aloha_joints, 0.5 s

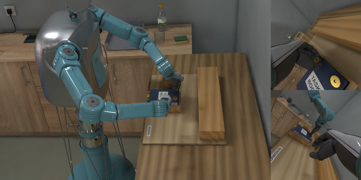R joints 64 60 -77 85 135 -52 -81, 474 -234 1001, 7 34 -94, 19 92 34, 21, tips 15 29 125, 24 64 126, 6 65 125. L joints 70 -7 -86 53 41 -107 134, 511 40 933, 0 -1 -100, -27 -96 1, 21, tips 15 -28 124, 24 -65 125, 6 -65 125. Torso joints 400. Base. Camera 599 -1634 2138, -15 80 -58, 99 11 -10
[1.219, -0.129, -1.508, 0.930, 0.716, -1.873, 2.338, 0.22, 0.015, -0.028, 0.124, 0.024, -0.065, 0.125, 0.006, -0.065, 0.125, 1.120, 1.042, -1.337, 1.481, 2.356, -0.908, -1.415, 0.22, 0.015, 0.029, 0.125, 0.024, 0.064, 0.126, 0.006, 0.065, 0.125, 0.400, 0.000, 0.000, 0.000]

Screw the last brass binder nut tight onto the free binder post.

[1.253, 0.026, -1.622, 1.245, 0.686, -1.756, 2.147, 0.16, 0.015, -0.033, 0.124, 0.024, -0.062, 0.125, 0.006, -0.065, 0.125, 1.120, 1.042, -1.336, 1.482, 2.356, -0.907, -1.416, 0.22, 0.014, 0.029, 0.125, 0.024, 0.064, 0.126, 0.006, 0.065, 0.125, 0.400, 0.000, 0.000, 0.000]
